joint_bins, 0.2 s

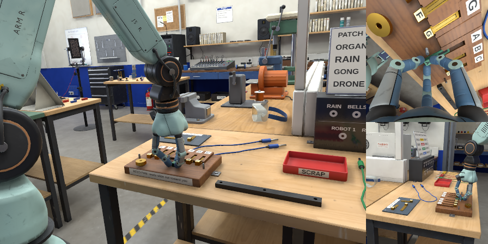R joints 24 7 130 12 29 29, 325 -143 41, 9 0 -100, 45 -89 5, 13, tips 0 -14 146, 12 8 146, -12 7 146. Torso joints 226. Base. Camera -289 -466 332, 88 41 -25, 41 -91 -6

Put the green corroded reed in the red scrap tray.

132 121 135 130 128 123 1 128 128 128 128 128 128 128 128 128 128 128 128 128
